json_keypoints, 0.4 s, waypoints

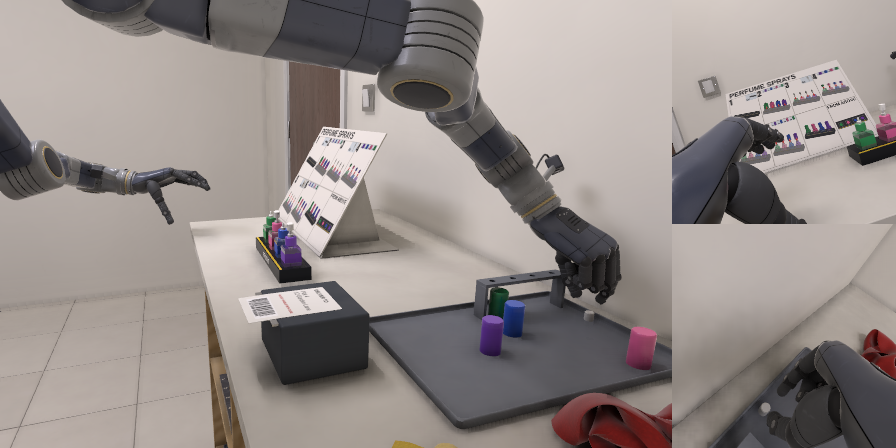R 480 -670 890, 19 -16 -97, -46 -88 5, 9, tips 15 29 124, 16 63 125, 6 44 74, -10 40 66, -21 39 59. L 604 198 929, 16 -73 -66, -57 48 -66, 96, tips 15 12 123, 21 -106 124, 4 -106 125, -13 -107 122, -28 -104 102. Base. Camera -263 -584 1149, 89 39 -24, 41 -91 1
{"right": {"points": [457.2, -650.8, 1006.5, 486.4, -656.8, 889.4, 472.9, -682.5, 890.9], "thumb": [14.8, 29.4, 123.8], "index": [15.7, 63.4, 125.3], "middle": [6.3, 43.6, 73.9], "ring": [-9.8, 40.4, 66.0], "little": [-21.1, 39.2, 59.1]}, "left": {"points": [585.2, 285.7, 1008.9, 570.8, 225.9, 890.7, 637.2, 170.1, 967.7], "thumb": [15.1, 12.0, 123.1], "index": [21.1, -105.7, 124.2], "middle": [4.0, -106.2, 125.3], "ring": [-12.5, -106.9, 121.6], "little": [-28.1, -104.4, 102.2]}, "base": [0.0, 0.0, 0.000]}

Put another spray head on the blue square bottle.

{"right": {"points": [463.1, -657.1, 974.9, 492.6, -662.5, 857.7, 478.9, -688.9, 859.3], "thumb": [14.8, 29.4, 124.8], "index": [15.4, 63.9, 125.5], "middle": [6.2, 43.6, 75.1], "ring": [-9.8, 40.6, 66.1], "little": [-21.1, 39.2, 60.3]}, "left": {"points": [585.5, 285.7, 1008.7, 571.0, 225.8, 890.5, 637.5, 170.1, 967.5]}, "base": [0.0, 0.1, 0.000]}
